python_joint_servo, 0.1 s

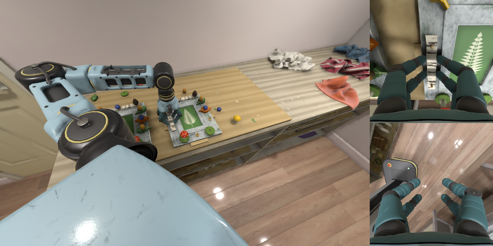R joints 101 105 -89 131 -84 100 -74, 308 -398 970, 0 0 -100, 19 -98 0, 40, tips 18 -28 131, 19 28 131, -19 28 131, -19 -28 131. L joints 90 103 -96 138 86 -86 -171, 303 360 894, 0 0 -100, 90 -44 0, 18, tips 18 17 131, 19 -17 131, -19 -17 130, -19 18 131. Torso joints 652. Base. Head 46 53. Camera 103 53 1343, 41 43 -80, 72 -69 0
right.servo_j([1.762, 1.833, -1.553, 2.295, -1.474, 1.751, -1.288])
right.gripper.move(0.040)
right.move_thumb(0.018, -0.028, 0.131)
right.move_index(0.019, 0.028, 0.131)
right.move_middle(-0.019, 0.028, 0.131)
right.move_ring(-0.019, -0.028, 0.131)
left.servo_j([1.575, 1.795, -1.676, 2.401, 1.494, -1.503, -2.988])
left.gripper.move(0.018)
left.move_thumb(0.018, 0.017, 0.131)
left.move_index(0.019, -0.017, 0.131)
left.move_middle(-0.019, -0.017, 0.130)
left.move_ring(-0.019, 0.018, 0.131)
torso.move(0.652)
base.move(0.000, 0.000, 0.000)
head.move(0.804, 0.929)

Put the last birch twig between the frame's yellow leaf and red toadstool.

left.servo_j([1.574, 1.795, -1.677, 2.399, 1.493, -1.502, -2.990])
left.gripper.move(0.023)
left.move_thumb(0.018, 0.020, 0.131)
left.move_index(0.019, -0.019, 0.131)
left.move_middle(-0.019, -0.019, 0.130)
left.move_ring(-0.019, 0.019, 0.131)
base.move(0.000, 0.000, -0.001)
head.move(0.802, 0.929)
